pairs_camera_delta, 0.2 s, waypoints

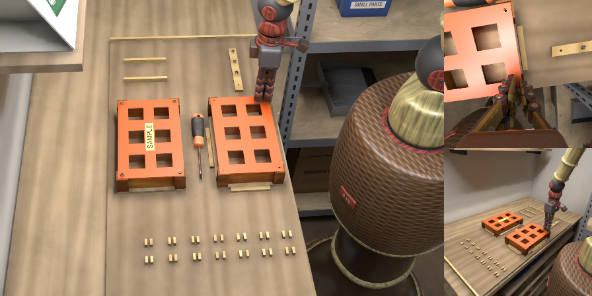R 106 -143 1617, -5 66 75, 0 -75 66, 8. Base. Camera 1208, 5 -65 -75

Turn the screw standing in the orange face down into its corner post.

position x=+3 y=-3 z=+4 rotation rx=-3.0 ry=+36.1 rz=+41.4 grip=-2 | base forward=+1 left=+0 turn_left=+0.0
